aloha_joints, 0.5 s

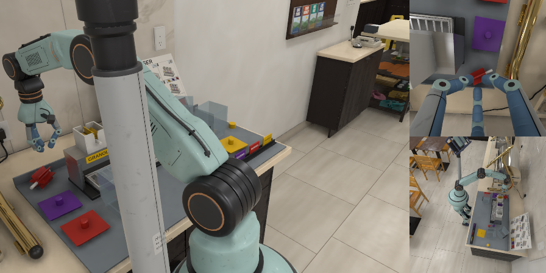R joints -9 43 61 -1 71 -56, 620 104 181, -1 0 -100, 41 91 0, 18, tips 0 -17 146, 15 8 146, -15 8 146. Torso joints 310. Base. Camera -334 389 698, 60 -63 -49, -72 -70 1
[-0.166, 0.750, 1.068, -0.013, 1.242, -0.974, 0.13, 0.000, -0.017, 0.146, 0.015, 0.008, 0.146, -0.015, 0.008, 0.146, 0.310, 0.000, 0.000, 0.000]

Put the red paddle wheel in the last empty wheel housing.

[-0.159, 1.027, 0.782, -0.014, 1.238, -0.468, 0.13, 0.000, -0.017, 0.146, 0.015, 0.008, 0.146, -0.015, 0.008, 0.146, 0.310, 0.000, 0.000, 0.000]
